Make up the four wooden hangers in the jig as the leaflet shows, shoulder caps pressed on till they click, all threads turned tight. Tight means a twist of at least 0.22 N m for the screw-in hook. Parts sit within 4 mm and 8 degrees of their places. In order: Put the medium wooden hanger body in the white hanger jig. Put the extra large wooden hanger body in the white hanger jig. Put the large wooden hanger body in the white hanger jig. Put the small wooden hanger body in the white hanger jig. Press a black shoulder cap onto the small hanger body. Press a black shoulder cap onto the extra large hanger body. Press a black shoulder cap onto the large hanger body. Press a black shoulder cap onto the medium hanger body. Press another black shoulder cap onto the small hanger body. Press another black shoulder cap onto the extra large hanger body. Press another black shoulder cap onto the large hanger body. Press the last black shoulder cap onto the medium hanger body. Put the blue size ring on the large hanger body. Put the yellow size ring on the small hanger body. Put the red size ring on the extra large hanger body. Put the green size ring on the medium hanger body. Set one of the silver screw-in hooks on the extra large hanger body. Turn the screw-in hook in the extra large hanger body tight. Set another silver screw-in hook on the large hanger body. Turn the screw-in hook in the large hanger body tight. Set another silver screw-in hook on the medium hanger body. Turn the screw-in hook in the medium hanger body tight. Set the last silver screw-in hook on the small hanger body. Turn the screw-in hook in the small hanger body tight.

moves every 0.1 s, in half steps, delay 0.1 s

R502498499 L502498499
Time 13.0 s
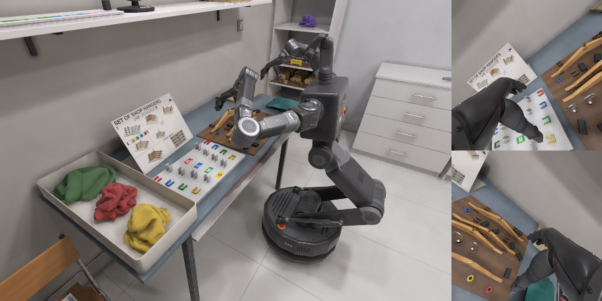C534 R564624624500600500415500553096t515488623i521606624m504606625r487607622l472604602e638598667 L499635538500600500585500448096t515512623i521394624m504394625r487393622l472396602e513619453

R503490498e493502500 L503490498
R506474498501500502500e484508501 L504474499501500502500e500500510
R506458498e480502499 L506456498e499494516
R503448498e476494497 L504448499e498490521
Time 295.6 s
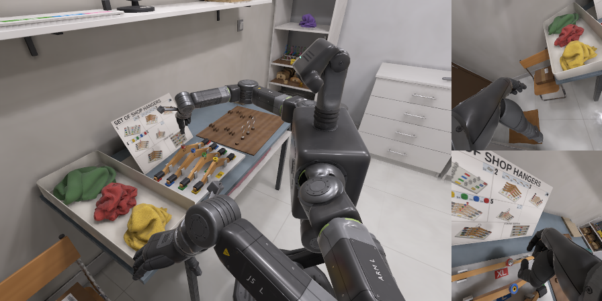C534 R440652513500600500470500595010t518530607i518565608m506544574r490540566l478539560e520604522 L463627323500600500598500482096t515512623i521394624m504394625r487393622l472396602e544594266

R503470501t500504498i501496498m500500499r500500499l501501499
R518470512498496501500t500501500i500499500m500500501r501500500l501500500
R548492535498488504500t500503499i500497499m500500499r500500499l501500499
R574514554499484506500t501506498i501495498m500500497r500500497l500500497
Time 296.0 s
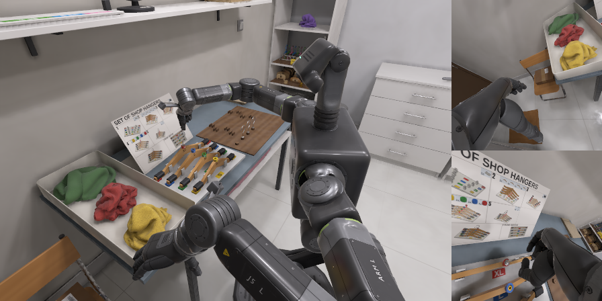C534 R444648515499600500466500594007t518532606i518563607m506543574r490540566l479539559e525603526 L463628323500600500598500482096t515512623i521394624m504394625r487393622l472396602e544594266

R586522562497482507500t501507497i501494497l501500497e615504561
R588524561496480505500t500498501i500501501m500500502r500500501l500500501
R588522561496478505500i499504503m500500502l500500502
R587524559496478505500m500500502l500500502
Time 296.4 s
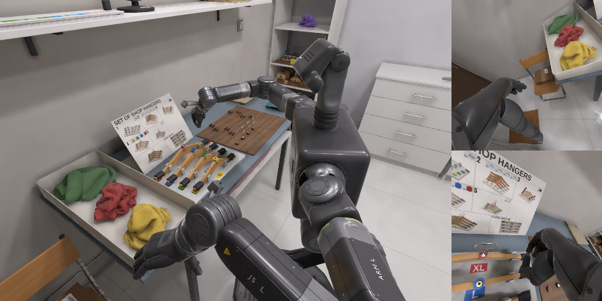C534 R460653527495600498455500589002t518535605i518560606m506543573r490540564l479539558e543604535 L464627324500600500598500482096t515512623i521394624m504394625r487393622l472396602e544594266

R586522562495480506500m500500501r500500501l500500501
R586522562495480506500t500499501
R585522560496480505500
R586524562496480505500
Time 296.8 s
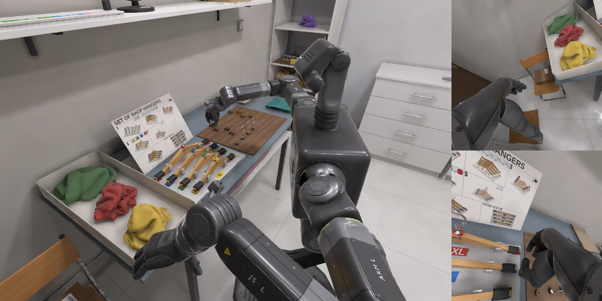C534 R477658539491599494442500582006t518532606i518563608m506543574r490540566l479539559e570605539 L464627324500600500598500482096t515512623i521394624m504394625r487393622l472396602e544594266

R585524563496480505500
R584524561495480506500
R584522561495480506500e591492473
R585522560495480503500e580492471
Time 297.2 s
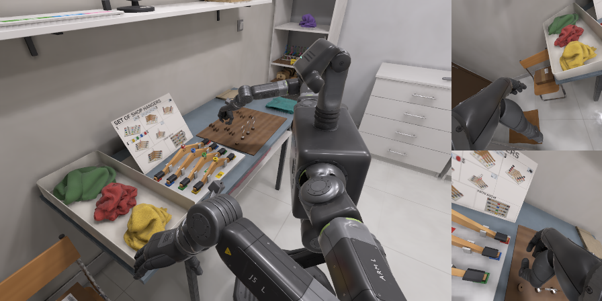C534 R495663552489599489431500572006t518532607i518563608m506543574r490540566l478539559e593602536 L464627324500600500598500482096t515512623i521394624m504394625r487393622l472396602e544594266

R584522561495478503500
R580524559495480503500
R568518553496484505500
R554516540497486502500
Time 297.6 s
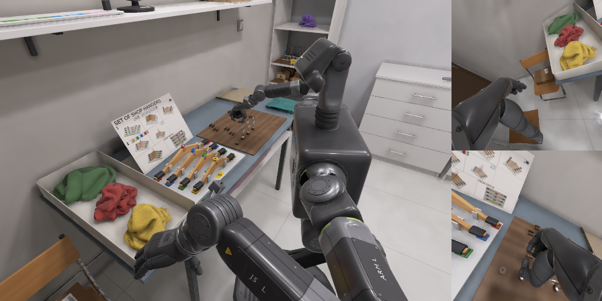C534 R513668564488598484421500562006t518532607i518563608m506543574r490540566l478539559e608600531 L464627324500600500598500482096t515512623i521394624m504394625r487393622l472396602e544594266

R540512530498488501500
R524506517498492501500
R510502508
hold
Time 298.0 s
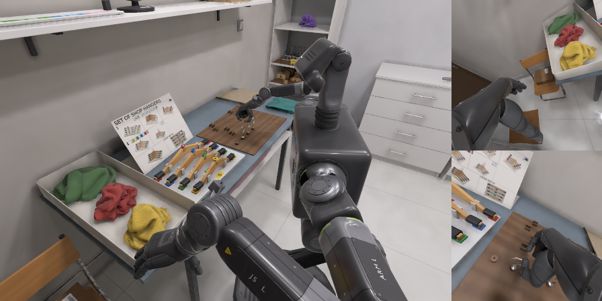C534 R521670570487597481417500556006t518532607i518563608m506543574r490540566l478539559e611601529 L464627324500600500598500482096t515512623i521394624m504394625r487393622l472396602e544594266

hold
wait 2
R496498498
R495500496
hold
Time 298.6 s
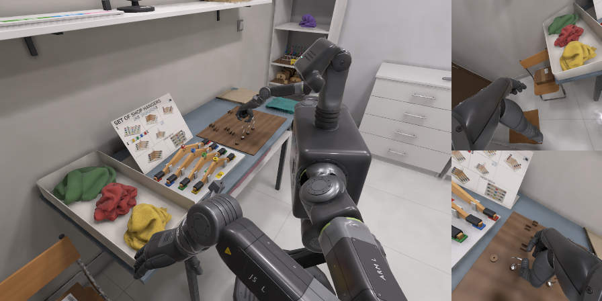C534 R520670569487597481417500556006t518532607i518563608m506543574r490540566l478539559e611601529 L464627324500600500598500482096t515512623i521394624m504394625r487393622l472396602e544594266

hold
hold
R500520500
R500538500t500503500i500497500
R498536501t500505500i501495500
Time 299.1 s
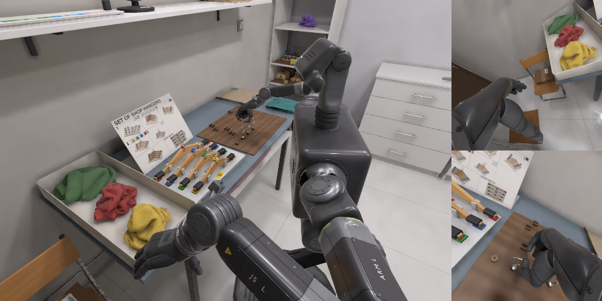C534 R520672569487597481417500556006t518532607i518563608m506543574r490540566l478539559e611601529 L464627324500600500598500482096t515512623i521394624m504394625r487393622l472396602e544594266

R497520499i501495500
R497506499i501495500
Ri500495500
Rt500501500i500495500
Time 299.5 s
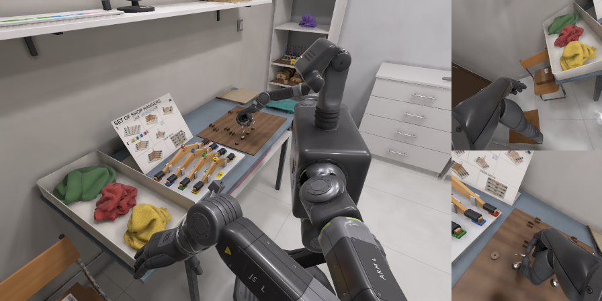C534 R520677569487597481417500556000t518536607i519558608m506543574r490540566l478539559e609602530 L464627324500600500598500482096t515512623i521394624m504394625r487393622l472396602e544594266

Rt500502500i501495500
Rt500503500
Rt500504499i500498499
Rt500501499
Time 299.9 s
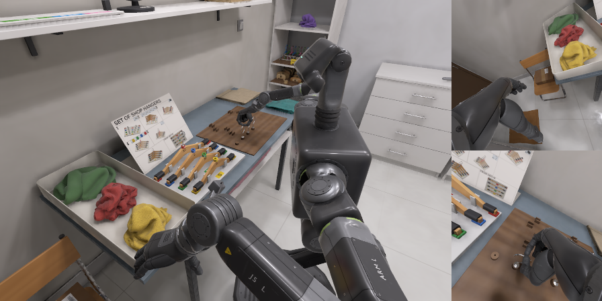C534 R520677569487597481417500556000t518538607i520552609m506543574r490540566l478539559e609602530 L464627324500600500598500482096t515512623i521394624m504394625r487393622l472396602e544594266

Rt500503497i500496497m500500498r500501498l500500499
Rt500504497i501494497m500500497r500500497l501500497
R499488498t501504497m500500497r500500497
R499470498t501505497m500500497r500500497l501501497
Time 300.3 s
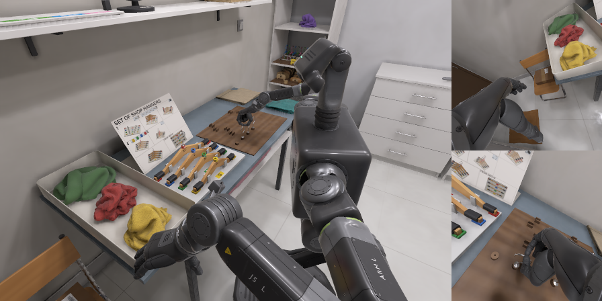C534 R520677569487597481417500556000t517538607i519552608m506543572r490540564l479539558e609602530 L464627324500600500598500482096t515512623i521394624m504394625r487393622l472396602e544594266

R483462485500494500500i501495497m500500497r500500497e503500498
R457466462500486500500m500500497r500500497l500501498e489502505
R435472441499480498500e475504513
R425472430499478498500m500500497r500501497l500500498e470502516
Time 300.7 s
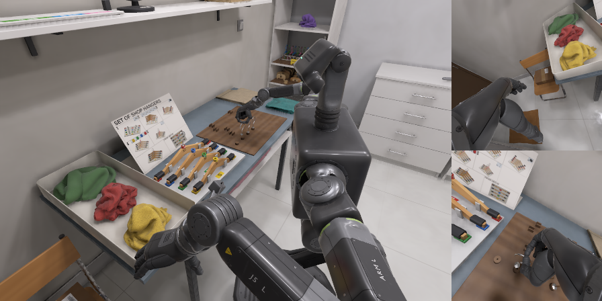C534 R517671566488597481415500552000t518537607i519551608m506543569r490540561l479540555e610601530 L464627324500600500598500482096t515512623i521394624m504394625r487393622l472396602e544595266

R426472427500478500500e464504518
R424472426500476500500m500500497r500501498l500501498
R426474427500476500500
R424474429500476500500m500501498r499501498
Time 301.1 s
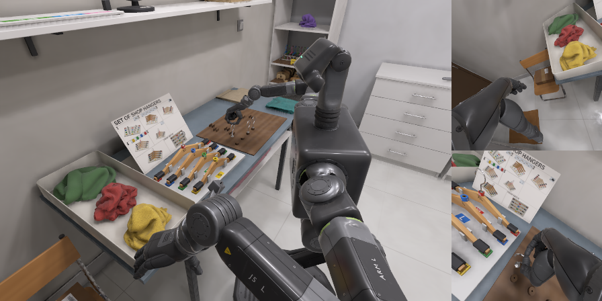C534 R502665551492597479407500538000t518537607i519551608m507544566r490541558l479540553e602602533 L464627324500600500598500482096t515512623i521394624m504394625r487393622l472396602e544594266

R423472427500476500500
R424472429500478500500
R424472429500476500500
R424474429498476501500
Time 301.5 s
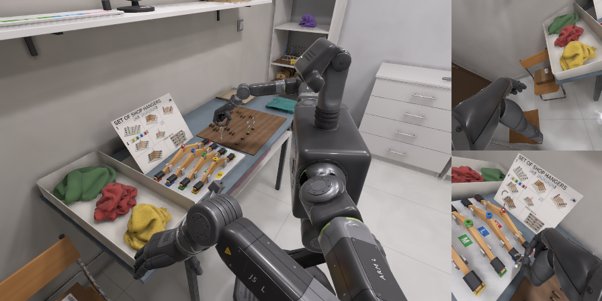C534 R486660536496598478402500521000t518537607i519551608m507545564r490542556l478541552e589603537 L464627324500600500598500482096t515512623i521394624m504394625r487393622l472396602e544594266

R424472429498478501500
R426472427500478500500
R424472426500476500500m500501499r500501499l500501499
R424472429500476500500
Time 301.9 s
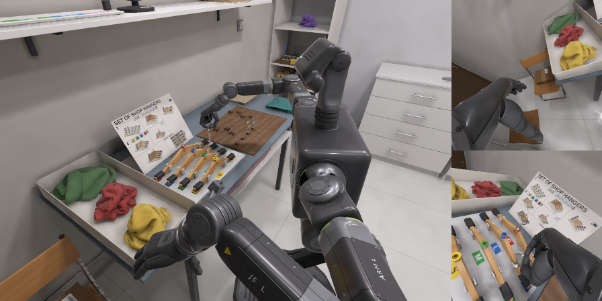C534 R471654521499597477400500504000t518537607i519551608m507545564r490542556l478541552e573604539 L464627324500600500598500482096t515512623i521394624m504394625r487393622l472396602e544594266

R430474434500478500500
R440478442500482500500e424492489
R455486456501486502500
R472498473501490502500
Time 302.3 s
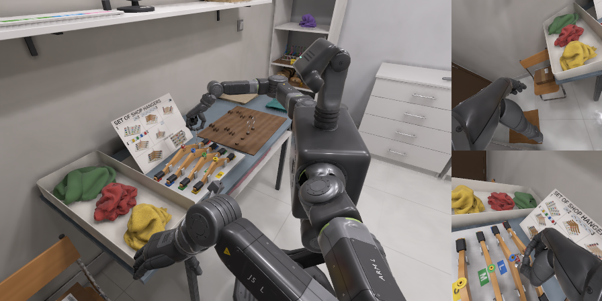C534 R456649507504597477401501488000t518537607i519551608m507546563r490543556l478542551e555604538 L463627324500600500598500482096t515512623i521394624m504394625r487393622l472396602e544594266

R486506487
R498506497498498501500
hold
hold
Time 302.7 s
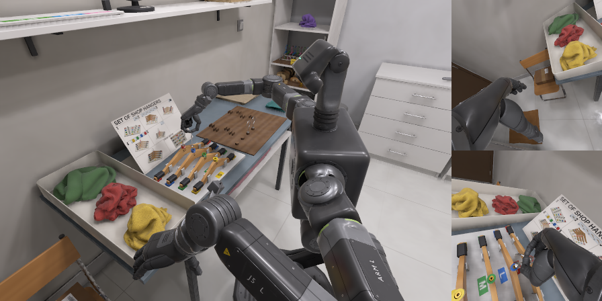C534 R452650503504597478401500483000t518537607i519551608m507546563r490543556l478542551e550604537 L463627324500600500598500482096t515512623i521394624m504394625r487393622l472396602e544595266

hold
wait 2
R501500502
hold
hold
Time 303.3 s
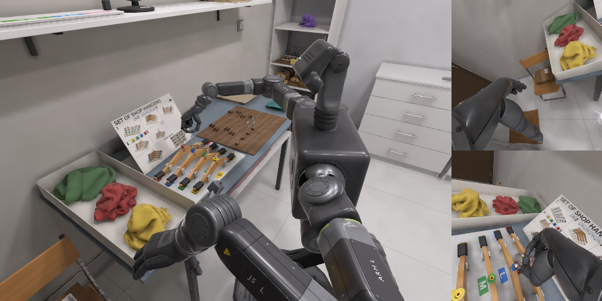C534 R453650503504597478401500483000t518537607i519551608m507546563r490543556l478542551e550604537 L464627324500600500598500482096t515512623i521394624m504394625r487393622l472396602e544595266

hold
R500500500497500499500
R500506500493500500500
R501510502493500500500
R501510502494500499500
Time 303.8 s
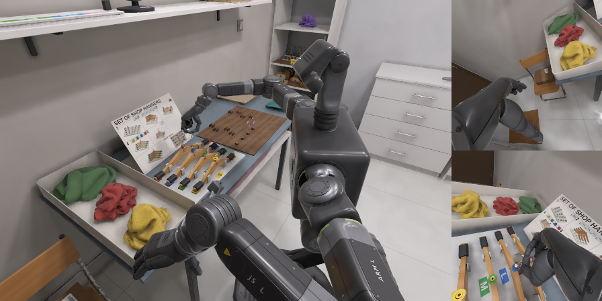C534 R453651503504597475401499483000t518537607i519551608m507546563r490543556l478542551e550604537 L464627323500600500598500482096t515512623i521394624m504394625r487393622l472396602e544595266

R501506502
R500506500
R500506500
R500508500
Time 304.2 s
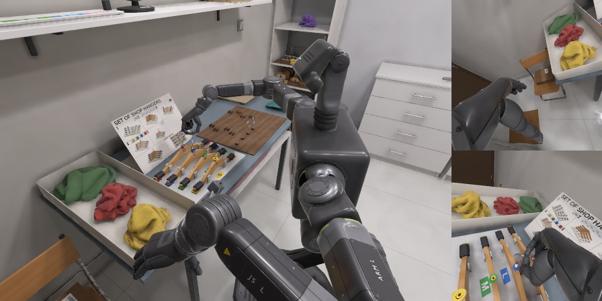C534 R453652503504596473401500483000t518537607i519551608m507546563r490543556l478542551e551605537 L464627324500600500598500482096t515512623i521394624m504394625r487393622l472396602e544595266

R500508500
R500498500
hold
hold
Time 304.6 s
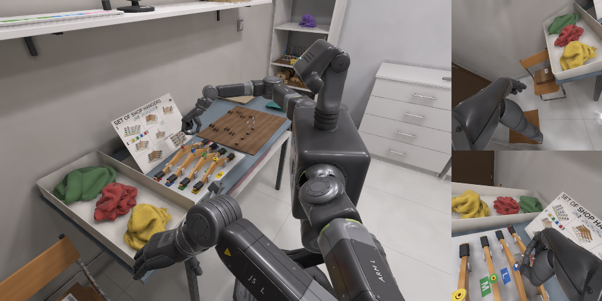C534 R453653503504596473401500483000t518538606i519551608m507546563r490543556l478542551e551605537 L464627323500600500598500482096t515512623i521394624m504394625r487393622l472396602e544595266

hold
hold
hold
R500490500
R500482500
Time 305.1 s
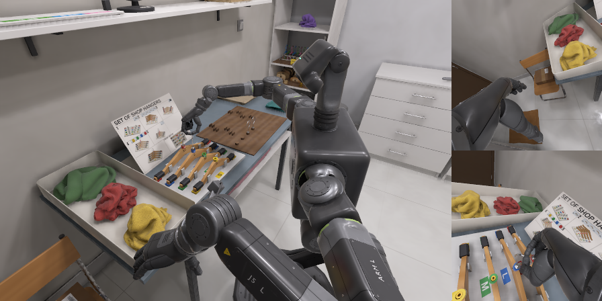C534 R453653503504596473401500483000t518538606i519551608m507546563r490543556l478542551e551605537 L464627324500600500598500482096t515512623i521394624m504394625r487393622l472396602e544595266

hold
R501494502
R501498502
hold
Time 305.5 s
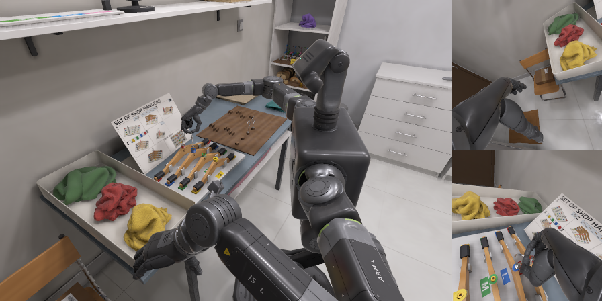C534 R453650503504596473401500483000t518538606i519551608m507546563r490543556l478542551e551605537 L464627324500600500598500482096t515512623i521394624m504394625r487393622l472396602e544595266

hold
R500500500499500503500
R500504500
R500508500499500503500
R500508500498500501500
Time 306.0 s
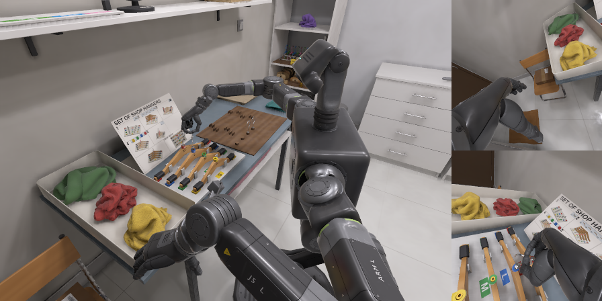C534 R453651503503596473401498483000t518538606i519551608m507546563r490543556l478542551e551605537 L464627324500600500598500482096t515512623i521394624m504394625r487393622l472396602e544595266

R500506500
R500504500
R500506500
R500506500
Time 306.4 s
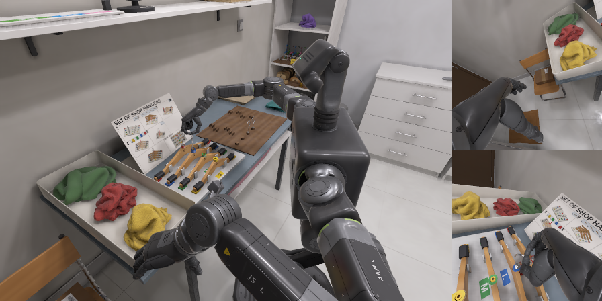C534 R453653503503596472401498483000t518538606i519551608m507546563r490543556l478542551e551606537 L464627324500600500598500482096t515512623i521394624m504394625r487393622l472396602e544595266

R500506500
R500506500t499505498
hold
R500498500
hold
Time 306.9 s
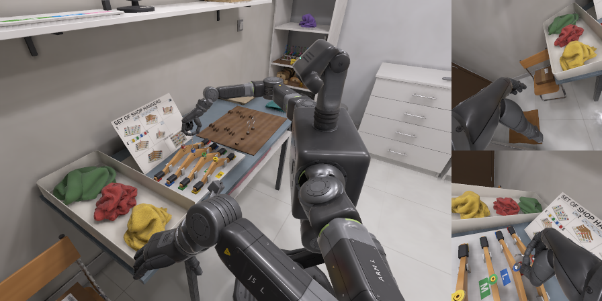C534 R453654503502596472401498483000t518538606i519551608m507546563r490543556l478542551e551606537 L464627323500600500598500482096t515512623i521394624m504394625r487393622l472396602e544595266

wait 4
Rt500503498i501497498
Rt500501500i500499500
Rt500499500i500501500
Rt500498500i500502500
Rt500497500i500503500
R501500502t500497500i499503500
